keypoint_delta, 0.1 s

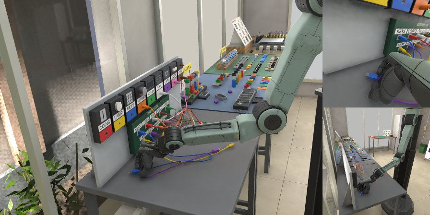R -152 701 1065, -45 88 -14, -30 0 95, 16, tips 23 32 128, 23 82 130, 8 53 89, -13 49 80. Base. Camera 1550, -3 36 93, 100 8 0

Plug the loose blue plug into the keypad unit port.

R501499500501500495499500504t500498501i499500500m500500500r500500500 B500500500
